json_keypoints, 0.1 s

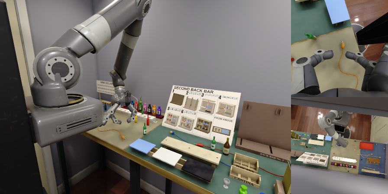R 379 77 938, -20 -41 -89, -96 26 10, 33, tips 0 -29 158, 30 124 157, 0 27 160, -30 124 157. Base. Camera -106 -501 1275, 73 64 -25, 66 -75 1
{"arm": {"points": [403.6, 126.5, 1044.9, 404.9, 70.5, 935.5, 353.7, 84.1, 940.9], "thumb": [0.0, -29.3, 158.0], "index": [30.3, 124.4, 157.0], "middle": [0.0, 27.2, 160.0], "ring": [-30.3, 124.3, 157.3]}, "base": [0.0, 0.0, 0.000]}

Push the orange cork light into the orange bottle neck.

{"arm": {"points": [378.6, 125.7, 1014.9, 380.0, 56.3, 913.4, 327.9, 67.3, 919.3], "thumb": [0.0, -29.6, 158.1], "index": [30.3, 124.5, 156.9], "middle": [0.0, 27.3, 159.9], "ring": [-30.3, 124.4, 157.2]}}
